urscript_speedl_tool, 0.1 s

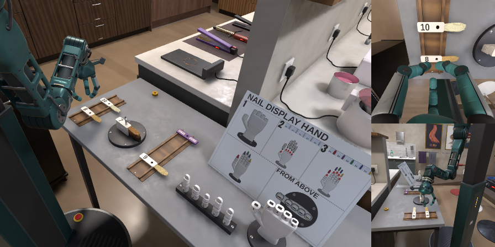R -357 599 836, 0 100 0, 32 0 -95, 27, tips 0 -14 153, 13 7 152, -32 19 153. Base. Camera 701, 5 66 75, 100 -8 0

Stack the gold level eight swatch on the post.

speedl(in_tool([-0.002, -0.012, 0.172, 0.00, 0.00, 0.00]), a=5)
rq_move(209)
set_thumb([0.000, 0.000, 0.000])
set_index([0.000, 0.000, 0.000])
set_middle([0.000, 0.000, 0.000])
set_base([0.000, 0.000, 0.00])
